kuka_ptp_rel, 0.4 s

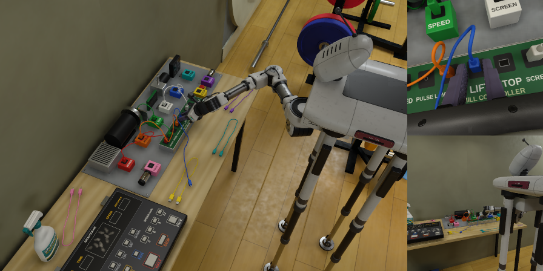R joints 61 87 -97 120 42 -65 70, 816 -5 914, 71 0 -71, 1 -100 0, 23. Torso joints 648. Base. Camera 209 1309 2415, 23 -62 -75, -92 -39 4

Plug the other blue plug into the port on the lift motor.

PTP_REL {A1 1.30, A2 1.56, A3 1.82, A4 3.58, A5 1.77, A6 -2.13, A7 0.89}
SET_torso({t1 -1.8})
